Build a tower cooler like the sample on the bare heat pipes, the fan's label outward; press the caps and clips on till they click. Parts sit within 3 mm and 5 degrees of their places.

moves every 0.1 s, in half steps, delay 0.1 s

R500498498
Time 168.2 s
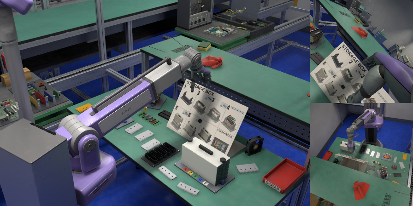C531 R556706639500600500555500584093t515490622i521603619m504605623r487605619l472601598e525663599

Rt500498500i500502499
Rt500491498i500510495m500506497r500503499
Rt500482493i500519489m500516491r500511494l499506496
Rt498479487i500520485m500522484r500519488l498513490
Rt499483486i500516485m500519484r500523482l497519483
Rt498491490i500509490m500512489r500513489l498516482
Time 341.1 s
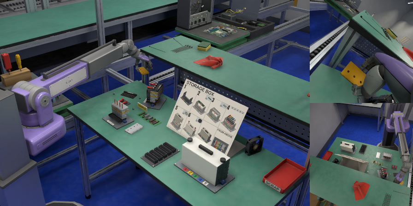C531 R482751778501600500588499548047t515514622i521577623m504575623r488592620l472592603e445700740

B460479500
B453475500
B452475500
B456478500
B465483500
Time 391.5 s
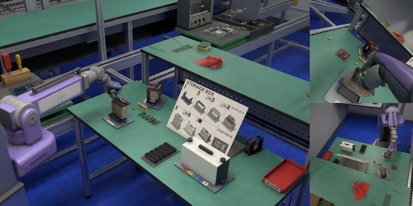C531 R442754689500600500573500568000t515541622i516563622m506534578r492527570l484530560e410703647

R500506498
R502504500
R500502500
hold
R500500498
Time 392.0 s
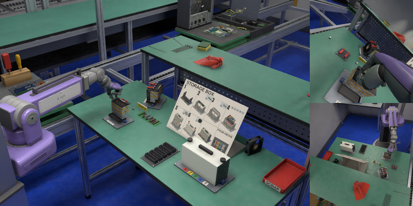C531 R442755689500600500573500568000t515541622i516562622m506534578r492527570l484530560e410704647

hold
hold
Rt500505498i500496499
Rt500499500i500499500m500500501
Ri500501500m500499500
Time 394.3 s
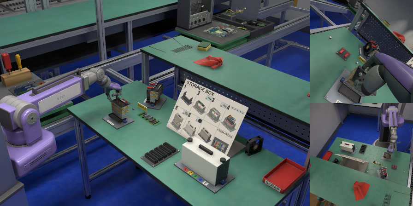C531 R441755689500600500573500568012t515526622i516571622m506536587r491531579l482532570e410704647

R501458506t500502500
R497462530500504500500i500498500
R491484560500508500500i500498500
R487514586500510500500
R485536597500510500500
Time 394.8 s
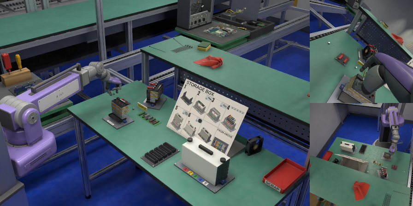C531 R440750700500600500576500564010t515528622i515570623m506536587r491531579l482532570e409700658

R484546601500512500500
R484546601502512500500i500499500
R483548603502512500500
R484548601502510500500
R484546599500510500500i500499500
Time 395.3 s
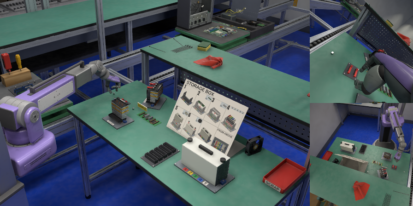C531 R437763726500600500583500556009t515528622i515569623m506536587r491531579l482532570e406710685

R486546599500510500500
R484546599502512500500
R485544597502512500500i500499500
R486538582502510500500
R490530567
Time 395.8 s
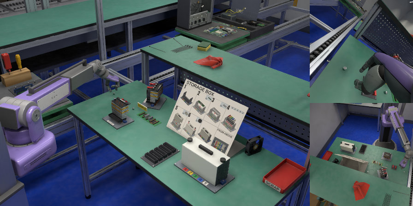C531 R433775751500600499588500548009t515528622i515568623m506536587r491531579l482532570e403721711

R493520547502504501500i500499500
R497512530500504502500t500502499i500502500
R499506513t500506499i500497500m500500498r500499497l501500499
R499500502t499500500i500500501m500501500r500500499l500500501
R500498498502500500500i500501500m500500501l500500501
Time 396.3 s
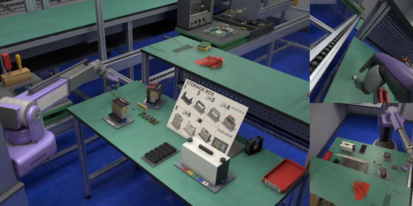C531 R432778759500600499589501546005t515532621i515567623m506536586r491531578l482532570e403724719

Rt500497501i500499500m500500501
Ri500499500
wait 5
R501508498
R500520498
R500524498
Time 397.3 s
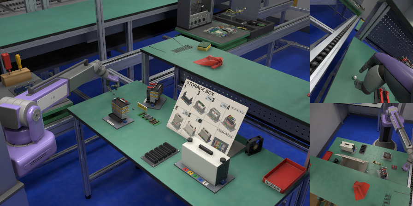C531 R432780759500600500589500546008t515529622i515567623m506536587r491531578l482532570e402726719

R500522500
R502516500
R501514498
hold
hold
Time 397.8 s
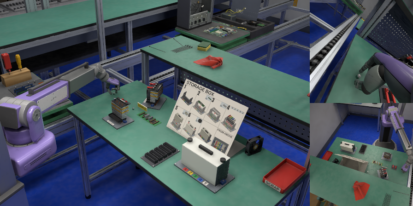C531 R432785759500600500589500546008t515529622i515567623m506536587r491531578l482532570e402730719

R500498498
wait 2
Rt500504500i500496500
Rt500505500i500494499
R501498498t500506500
Rt500506499i500496499
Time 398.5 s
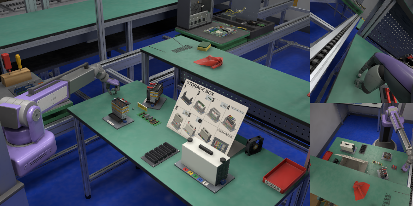C531 R432785759500600500589500546002t515532623i516562622m506536587r491531578l482532570e402730719

Rt500506499i500499500
Ri500503501
Rt500504500
Rt500504500i500498500
Rt500504500i500495499
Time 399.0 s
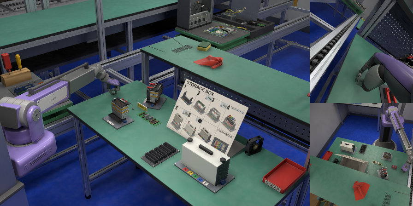C531 R432785759500600500589500546000t515537622i516563622m506536587r491531578l482532570e402730719

Rt500505500
Rt500505498i500497499
Rt501509496i501493499m500499496r500499496l501500497
Rt501511495i501492498m500498496l502499496
Rt501509496m500498496r500499496
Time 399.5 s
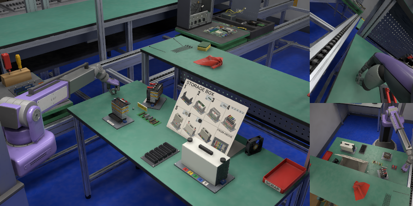C531 R432785759500600500589500546000t515539622i516561622m506536584r491531576l482532568e402730719

Ri501491498m500498496r500499496l502499496
Rm500498496r500499496l501499496
Rm500498496r500499496l501499496
Rm500499496r500499496l501500496
Ri501493498m501499496r500499496l501500497
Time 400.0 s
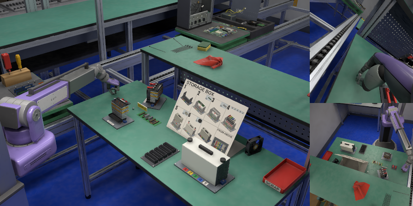C531 R432785759500600500589500546000t515538622i516560622m506533580r492529571l484530561e402730719

Rm501499496r500499496l501500497
R501496496m500499496r500499496l500500498
Rm500499496r500500496
Rm500499496l500501499
hold
Rm500500497r500500497
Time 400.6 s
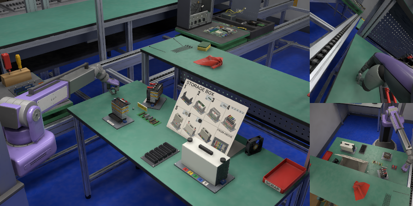C531 R432785759500600500589500546000t515538622i516560622m507532573r492528566l483531557e402730719

Rr499499500
hold
hold
Rr500499500
Rr500499501
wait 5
R500490498
R500484498
R500476498
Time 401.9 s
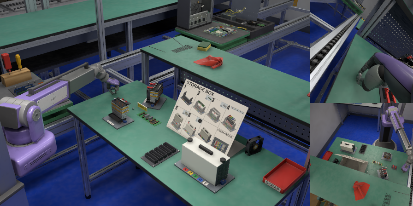C531 R432784759500600500589500546000t515538622i516560622m507532571r491527567l483531557e402729719

R501472498
R501472498
R501476498
R501484496
hold
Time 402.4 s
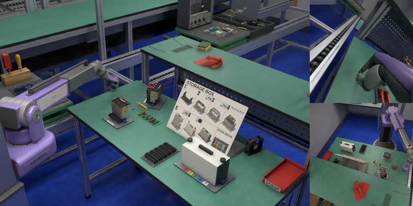C531 R432779759500600500589500546000t515538622i516560622m507532571r491527567l483531557e402725719

hold
R500498498
hold
R500486498
R501464498
R501440498
R501422498
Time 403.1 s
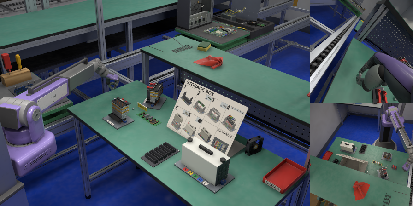C531 R432773759500600500589500546000t515538622i516560622m507532571r491527567l483531557e402719719

R500414498
R500412498
R501414498
R501420498
R501432498
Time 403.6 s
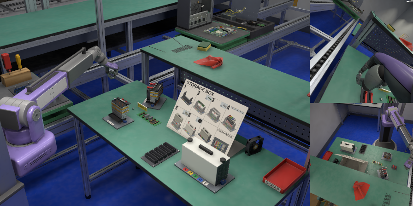C531 R432754759500600500589500546000t515538622i516560622m507532571r491527567l483531557e402704719

R500446498
R501466498
R501482498
R501494496
hold
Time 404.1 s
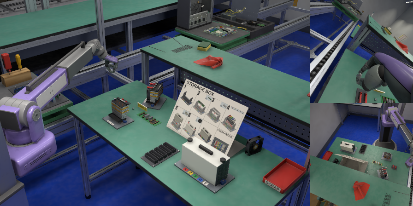C531 R432745759500600500589500546000t515538622i516560622m507532571r491527567l483531557e402695719

hold
hold
B500495500
B500485500
B501474501
B501464501
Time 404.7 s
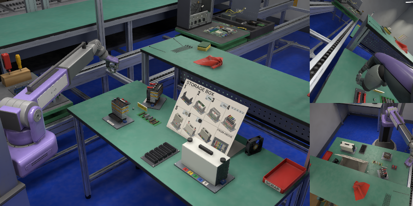C531 R435745757500600500589500546000t515538622i516560622m507532571r491527567l483531557e404695717

B502455501
B502447501
B502440501
B501435501
B502433501
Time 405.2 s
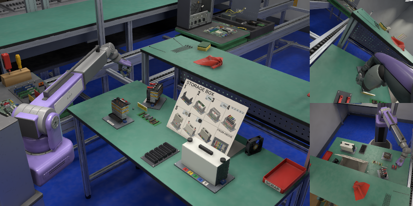C531 R458745743500600500589500546000t515538622i516560622m507532571r491527567l483531557e425695705

B502431501
B502431501
B502434501
B502437501
B502443501
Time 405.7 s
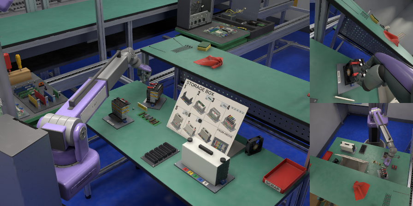C531 R491745724500600500588500547000t515538622i516560622m507532571r491527567l483531557e461695683

B501449501
B501458500
B501467500
B501478500
B500489501
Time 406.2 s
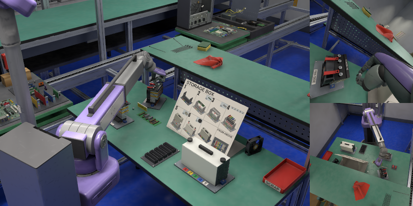C531 R509745713500600500588500547000t515538622i516560622m507532571r491527567l483531557e479695673

hold
hold
hold
hold
R499498494
R478498485500498500500
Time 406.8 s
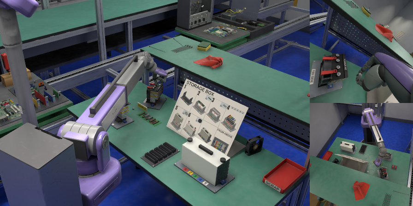C531 R509745713500600500588500547000t515538622i516560622m507532571r491527567l483531557e479695672

R452500475500494500500
R426500461500490500500
R410502453500490500500
R400502449500488500500
R398504450500488502500
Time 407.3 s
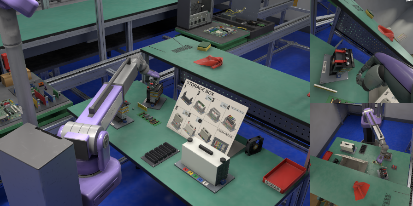C531 R495745707500600500586500552000t515538621i516560622m507532571r491527567l483531557e467696664

R398504450500488502500
R400502449499488502500
R403502451498488500500
R408504453498490500500
R414506456500490502500
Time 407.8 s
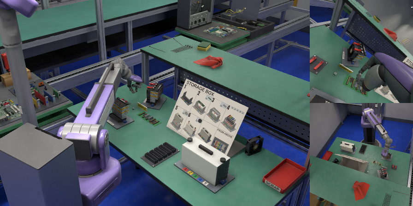C531 R469747695500600500580500560000t515538621i516560622m507532571r491527567l483531557e447697650

R422508460500490502500
R431510464500492502500
R439512470498492500500
R457514478
R474512486
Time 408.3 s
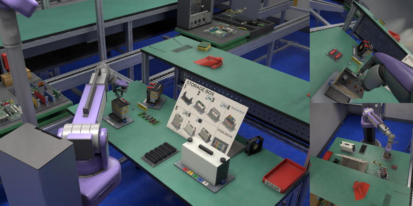C531 R450749686500600500575500566000t515538621i516560622m507532571r491527567l483531557e432699639

R490508492500498502500
hold
hold
hold
hold
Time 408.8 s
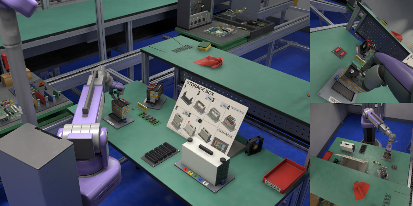C531 R446752684500600500574501568000t515538621i516560622m507532571r491527567l483531557e429701638

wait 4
R500502500
R500508502
R500510502
R502508500
R501506498
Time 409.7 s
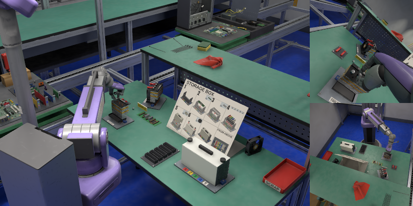C531 R446753685500600500574501568000t515538621i516560622m507532571r491527567l483531557e429702638

R501506498
R501506498
R502506500
hold
hold
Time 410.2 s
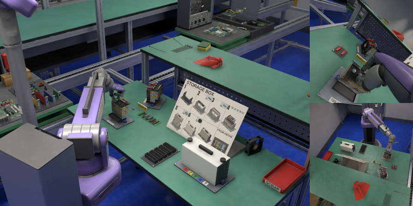C531 R446755685500600500574501568000t514538621i516560622m507532571r491527567l483531557e429704638

R500498498502502500500
hold
R500498498500500500500
Rt501504498i501496499
Rt501500500i500499500
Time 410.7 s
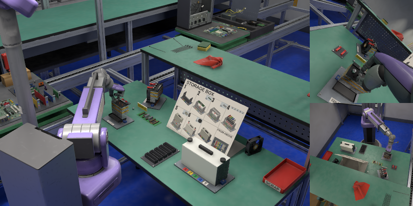C531 R446755685500600500574500567000t514539621i516561622m507532571r491527567l483531557e429704638

Rt500499500i500501500
Rt500499500
Rt500499500i500501500
Rt500499500
Rt500495500i500505500m500500501r500500501l500500501
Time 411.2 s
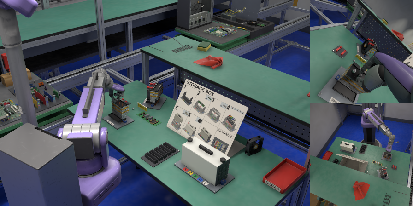C531 R446755685500600500574500567000t514537621i516563622m507532571r491527567l483531557e429704638

Rt501491500i500508500m500500506r500501503l499500502
Rt501491500i499508500m500502510r500503506l499500509
Rt501493500m500501508r500503507l499501510
Ri499505500m500501504r500503506l500501509
Ri499506501m499501503r500501503l500501506
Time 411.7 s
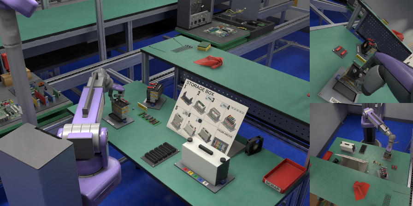C531 R446755685500600500574500567009t515527621i516569622m507533580r491530575l482531566e429704638

Ri499506501m499501503r500501502l500501502
Ri499507501m500501503l500501502
Ri499508500m500501503
R504498499i499509500m500501503
Ri499510500m500501502
R504494499t500501501i499501500m500502502
R504472501t500501500i499499500m500501501
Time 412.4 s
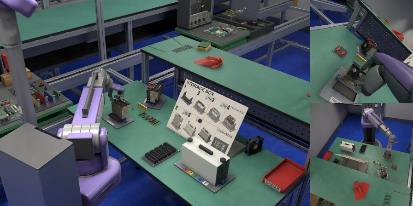C531 R445755685500600500574500567012t515525622i516569623m506535586r491531578l482532570e429704638

R507448504t500505499i500493499m500500499r500500498l500500499
R520442522500494500500t501509497i502488498m500498496r500499496l501499496
R535456541500486500500t501508498m500498496r500499496
R550500559500482500500t500496501i500505501m500501502r500500501l500501503
R557542568500480500500t499498501i499504501m500501502r500501501l500501503
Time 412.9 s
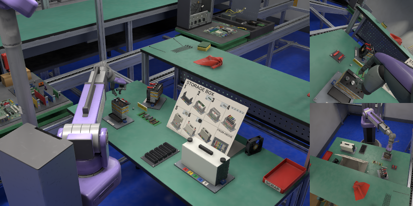C531 R451745691500600500570500572000t516534620i516559621m506534583r491530575l483531566e436696645

R560568572502480500500t500504499i500498499m500500498r500500497l500500499
R557574570502480500500t500499501i500502500m500501502r500500501l500500502
R550578559502482500500m500501502l500500502
R540580545502486500500i499505501
R525580527502490500500l500501502
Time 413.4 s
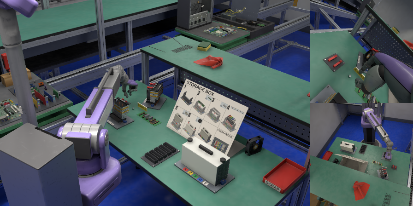C531 R464763708500600499557501582006t515530622i516566622m506536586r491531578l482532570e450712659

R514574515
R507556504t500499500
R504538501
R501516498
Rr500500499
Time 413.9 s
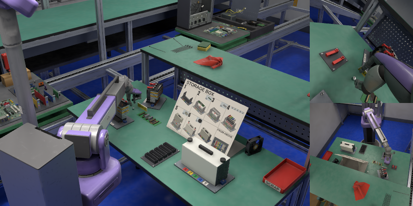C531 R467777711500600500554500584008t515529622i515567623m506536586r491531579l482532571e452723661

hold
hold
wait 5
R502510500500498502500
R502522500
R502528500
